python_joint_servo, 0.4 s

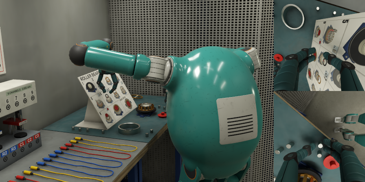R joints 93 37 -84 101 86 -78 -97, 415 -23 23, 0 0 -100, -100 0 0, 19, tips 0 -19 145, 12 18 146, -12 18 147. L joints 88 89 -67 111 -77 90 100, 414 341 180, 0 1 -100, 54 84 1, 20, tips 0 19 146, 12 -17 147, -12 -18 147. Torso joints 475. Base. Camera -1209 794 577, 91 -34 -24, -36 -93 -3
right.servo_j([1.615, 0.640, -1.465, 1.756, 1.496, -1.362, -1.689])
right.gripper.move(0.019)
right.move_thumb(0.000, -0.019, 0.145)
right.move_index(0.012, 0.018, 0.146)
right.move_middle(-0.012, 0.018, 0.147)
left.servo_j([1.528, 1.559, -1.174, 1.945, -1.350, 1.577, 1.750])
left.gripper.move(0.020)
left.move_thumb(0.000, 0.019, 0.146)
left.move_index(0.012, -0.017, 0.147)
left.move_middle(-0.012, -0.018, 0.147)
torso.move(0.475)
base.move(0.000, 0.000, 0.000)

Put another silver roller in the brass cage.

right.servo_j([1.614, 0.641, -1.465, 1.756, 1.494, -1.361, -1.690])
right.gripper.move(0.010)
right.move_thumb(0.000, -0.014, 0.145)
right.move_index(0.012, 0.014, 0.146)
right.move_middle(-0.012, 0.013, 0.147)
left.move_index(0.012, -0.018, 0.147)
left.move_middle(-0.012, -0.019, 0.146)
